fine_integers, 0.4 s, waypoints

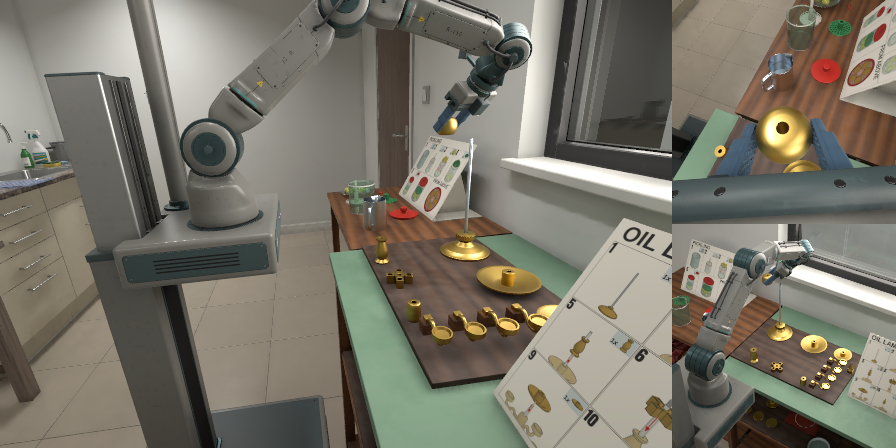R 621 110 356, -30 64 -71, 91 42 0, 53. Base. Camera 224 -772 422, 10 94 -32, 99 -13 -6
62131,11034,35630,-13023,-20495,-5387,5276,0,0,0

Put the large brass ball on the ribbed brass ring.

67246,7386,35349,-14910,-19366,-6226,4267,-10,0,2
